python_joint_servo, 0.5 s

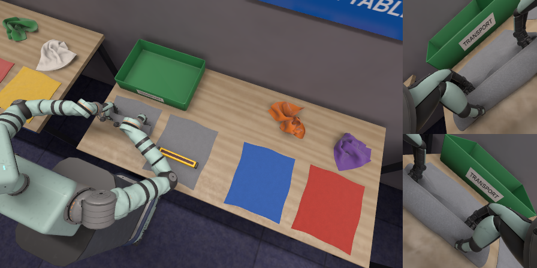R joints 39 33 -43 112 58 -104 96, 463 -85 29, -13 14 -98, 99 0 -13, 32, tips 12 8 105, 18 52 106, 3 53 106. L joints 51 40 -58 112 60 -96 106, 463 76 30, -12 -14 -98, -99 0 12, 32, tips 13 -9 105, 18 -53 106, 4 -53 106. Torso joints 244. Base. Camera 170 -551 1122, 32 13 -94, 38 -93 0
right.servo_j([0.689, 0.568, -0.753, 1.951, 1.006, -1.814, 1.669])
right.gripper.move(0.032)
right.move_thumb(0.012, 0.008, 0.105)
right.move_index(0.018, 0.052, 0.106)
right.move_middle(0.003, 0.053, 0.106)
left.servo_j([0.892, 0.702, -1.013, 1.954, 1.053, -1.676, 1.852])
left.gripper.move(0.032)
left.move_thumb(0.013, -0.009, 0.105)
left.move_index(0.018, -0.053, 0.106)
left.move_middle(0.004, -0.053, 0.106)
torso.move(0.244)
base.move(0.000, 0.000, 0.000)

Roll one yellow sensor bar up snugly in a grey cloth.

right.servo_j([0.851, 0.526, -0.708, 1.673, 1.475, -1.991, 1.665])
right.gripper.move(0.017)
right.move_thumb(0.014, 0.030, 0.101)
right.move_index(0.017, 0.040, 0.101)
right.move_middle(0.004, 0.045, 0.103)
left.servo_j([1.033, 0.649, -0.984, 1.663, 1.541, -1.757, 1.708])
left.gripper.move(0.017)
left.move_thumb(0.014, -0.031, 0.101)
left.move_index(0.017, -0.040, 0.102)
left.move_middle(0.004, -0.045, 0.103)
